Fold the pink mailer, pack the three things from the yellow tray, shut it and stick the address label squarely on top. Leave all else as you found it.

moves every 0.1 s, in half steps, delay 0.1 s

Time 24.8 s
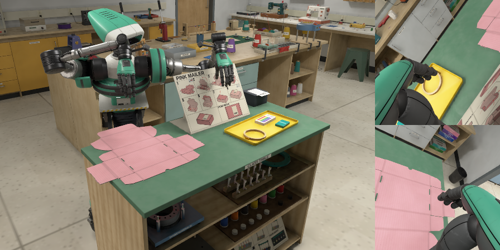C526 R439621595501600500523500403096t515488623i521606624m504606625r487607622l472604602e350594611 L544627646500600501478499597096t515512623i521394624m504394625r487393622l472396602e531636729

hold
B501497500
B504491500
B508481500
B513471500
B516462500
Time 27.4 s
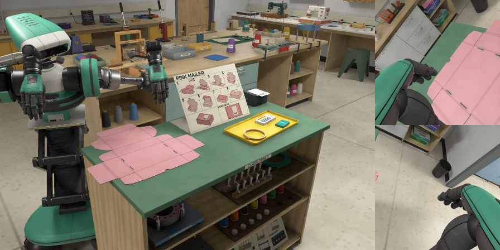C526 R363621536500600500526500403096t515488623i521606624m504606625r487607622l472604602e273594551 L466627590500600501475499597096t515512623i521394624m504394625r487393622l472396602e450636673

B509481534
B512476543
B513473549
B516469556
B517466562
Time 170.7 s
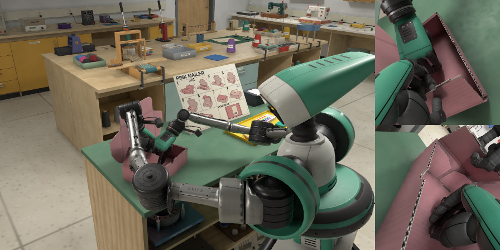C526 R473679531475597497443482420002t514539624i521556626m504557625r488557622l472559610e577651548 L463658506488597478460475412000t517462604i519444607m506455562r490457556l478458550e479626421

Rt504476503 L494490499507492495500t500508501i499491500m500501506r500500503l500501503
L493474495507490495500t500507502i499495500
Rt504476504 L492452487509488495500t500509502i499495501m500500506r500501504l501503504e493482473
L489442475509488495500t501508501m500500506r500503506l500501503
L486450463511488495500m500500505r500503504l500500503
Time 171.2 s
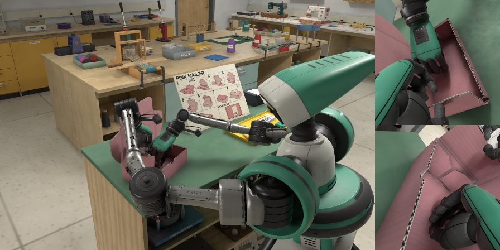C526 R473679532475597497443482420002t515539623i521556626m504557625r488557622l472559610e577651548 L462649503493599486468484407014t517475607i518435608m506456569r490458561l478461555e477624413

L481470458514488496500t501500499i500498500m500501504r500501504l500500503
L474484455520488498500t500497500m500500502r500500502l500500503
Rt504475504 L470496451524490499500m500500502r500500502
L464500450530490498500r500500502
L462504450534492500500i500499500l501500501
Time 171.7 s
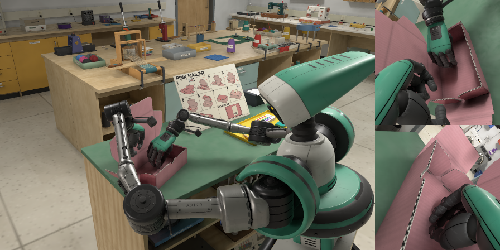C526 R473679532475597497443482420002t515539623i521556626m504557625r488557622l472559610e577651548 L457644492495600501476500403014t518474607i517433608m506456574r490460565l478460558e476627399

L460504450536492502500r500500501
L469504461529494503500
L482502482l500501501
Rt504476504 L494504499504500500500
Rt504477504
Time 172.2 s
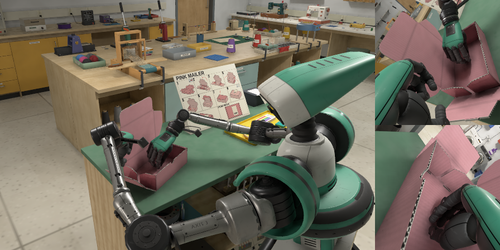C526 R473679531475597497443483420003t514538623i521556626m504557625r488557622l472559610e577651548 L451644483493597523481521404014t517474607i517432608m506456574r490460566l479461559e480633381

hold
Rt504477504
Lt500503504i499496506m500500504
Rt504478504 Lt500512513i499485515m499497520r500502512l501501504
Lt500525517i501471516m498476542r498492537l501499526
Lt499532512i503468509m498452544r497461554l497476546
